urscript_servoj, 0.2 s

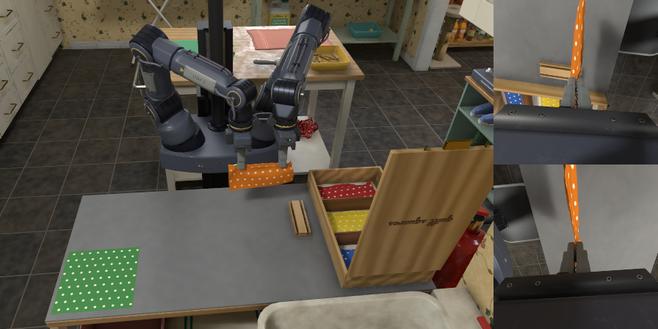R joints -30 36 17 83 -29 74 -35, 441 47 184, 10 0 -99, 99 0 10, 2. L joints -13 15 5 99 -24 68 -64, 441 171 183, 11 0 -99, -99 0 -11, 2. Torso joints 491. Base. Camera 1397 -54 946, -78 10 -62, 11 99 2
servoj([-0.5247, 0.6358, 0.2910, 1.4457, -0.5109, 1.2982, -0.6182]) # right
rq_move(251) # right
servoj([-0.2208, 0.2566, 0.0894, 1.7364, -0.4256, 1.1808, -1.1135]) # left
rq_move(251) # left
set_torso([0.491])
set_base([0.000, 0.000, 0.0000])

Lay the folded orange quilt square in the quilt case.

servoj([-0.5235, 0.6351, 0.2912, 1.4460, -0.5099, 1.2987, -0.6194]) # right
rq_move(255) # right
servoj([-0.2217, 0.2577, 0.0897, 1.7354, -0.4256, 1.1824, -1.1124]) # left
rq_move(255) # left
set_base([0.000, 0.058, -0.0001])
